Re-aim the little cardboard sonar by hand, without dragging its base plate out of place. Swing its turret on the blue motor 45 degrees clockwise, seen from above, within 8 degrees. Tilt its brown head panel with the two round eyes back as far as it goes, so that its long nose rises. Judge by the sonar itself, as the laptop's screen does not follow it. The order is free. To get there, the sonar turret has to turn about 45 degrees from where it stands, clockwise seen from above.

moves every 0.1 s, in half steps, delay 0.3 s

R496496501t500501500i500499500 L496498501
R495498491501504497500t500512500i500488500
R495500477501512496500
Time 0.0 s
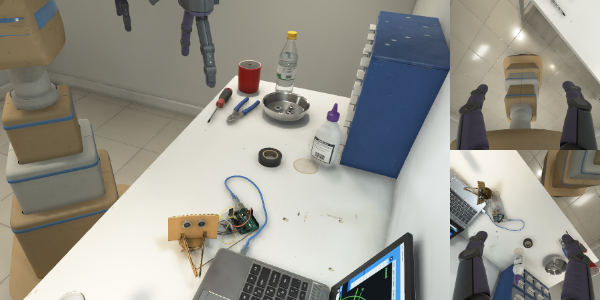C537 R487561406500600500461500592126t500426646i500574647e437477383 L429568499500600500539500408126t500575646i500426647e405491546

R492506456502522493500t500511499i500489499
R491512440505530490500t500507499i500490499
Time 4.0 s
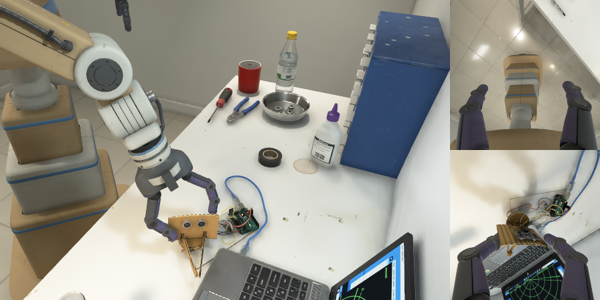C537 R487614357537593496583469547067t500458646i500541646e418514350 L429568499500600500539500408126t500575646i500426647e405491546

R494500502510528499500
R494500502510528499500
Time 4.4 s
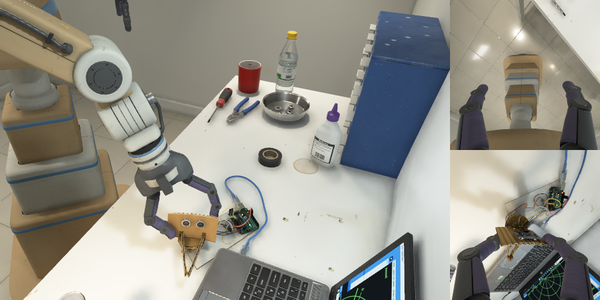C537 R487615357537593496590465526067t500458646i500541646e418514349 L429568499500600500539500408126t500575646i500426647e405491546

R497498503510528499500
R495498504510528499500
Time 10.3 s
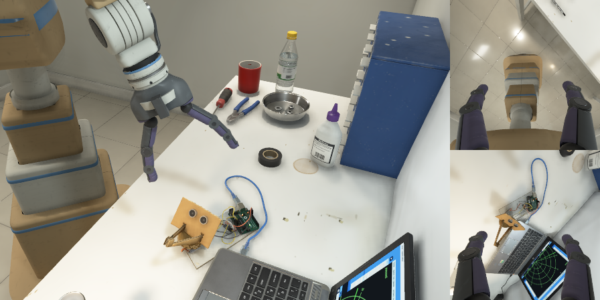C537 R487587367537593496591464519126t500426646i500574647e413507349 L429568499500600500539500408126t500575646i500426647e405491546

done
